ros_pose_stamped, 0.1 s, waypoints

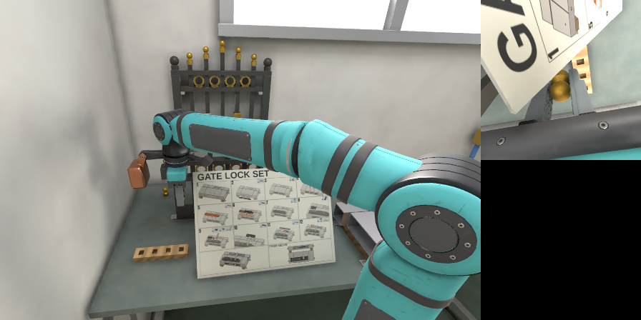R 542 181 182, 0 0 -100, -94 34 -1, 21. Base. Camera -70 323 615, 78 -44 -44, -47 -88 3
pose: {position: {x: 0.5421, y: 0.1812, z: 0.1822}, orientation: {x: -0.575, y: 0.818, z: -0.002, w: 0.001}}
gripper: {position: 0.0208}
base: {forward: 0.0000, left: 0.0000, turn_left: 0.000}

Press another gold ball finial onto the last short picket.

pose: {position: {x: 0.5899, y: 0.1558, z: 0.2444}, orientation: {x: -0.572, y: 0.821, z: -0.001, w: -0.001}}
gripper: {position: 0.0000}
